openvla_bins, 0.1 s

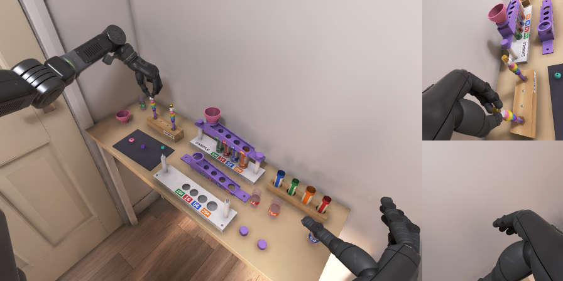R 206 113 358, -4 -44 90, 97 -24 -7, 96, tips 15 -12 123, 21 106 124, 4 106 125, -13 107 122, -28 104 102. L -232 -181 918, -1 73 68, -100 -7 5, 3, tips 15 -37 124, 24 -55 125, 6 -56 125, -10 -42 56, -22 -41 51. Base. Camera 659, 2 -73 -68

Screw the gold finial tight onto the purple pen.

128 128 128 128 128 128 255 128 128 128 128 128 128 128 128 128 128 128 128 128 128 128 128 128 128 128 125 126 6 128 131 129 129 126 129 128 126 129 128 129 128 128 128 128 128 128 128
